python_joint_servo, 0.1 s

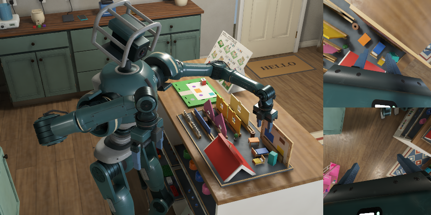R joints 151 62 -122 107 -59 105 -139, 365 -321 459, 0 0 -100, 0 100 0, 110. L joints 62 60 -64 82 -112 90 92, 503 437 159, 3 14 -99, 95 -30 -1, 50. Torso joints 470. Base. Camera 916 -1033 1213, -48 69 -54, 83 56 -2
right.servo_j([2.632, 1.088, -2.132, 1.861, -1.024, 1.835, -2.429])
right.gripper.move(0.110)
left.servo_j([1.080, 1.042, -1.110, 1.432, -1.957, 1.579, 1.597])
left.gripper.move(0.050)
torso.move(0.470)
base.move(0.000, 0.000, 0.000)

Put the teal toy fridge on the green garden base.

left.servo_j([1.145, 0.869, -1.172, 1.261, -2.008, 1.559, 1.642])
